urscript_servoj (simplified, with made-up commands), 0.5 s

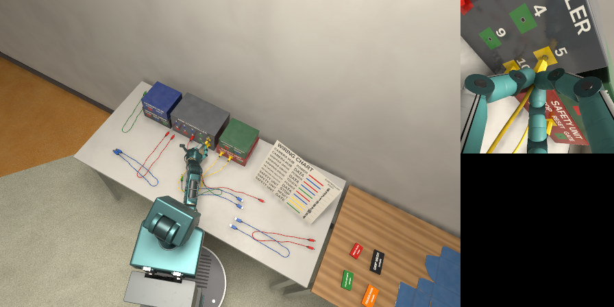R joints -4 17 88 20 -52 57, 684 22 918, 89 -31 -34, -12 -87 47, 1, tips 0 -11 152, 4 2 149, -9 5 151. Torso joints 680. Base. Camera -154 -141 2449, 47 0 -88, 15 -99 8
servoj([-0.0764, 0.2892, 1.5360, 0.3470, -0.9114, 0.9913])
rq_move(254)
set_thumb([0.000, -0.011, 0.152])
set_index([0.004, 0.002, 0.149])
set_middle([-0.009, 0.005, 0.151])
set_torso([0.680])
set_base([0.000, 0.000, 0.0000])

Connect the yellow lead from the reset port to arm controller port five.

servoj([-0.0633, 0.3271, 1.4745, 0.3655, -0.8908, 0.9658])
rq_move(255)
set_thumb([0.000, -0.004, 0.149])
set_index([0.000, 0.000, 0.147])
set_middle([-0.001, 0.000, 0.147])
set_base([0.000, 0.000, -0.0001])
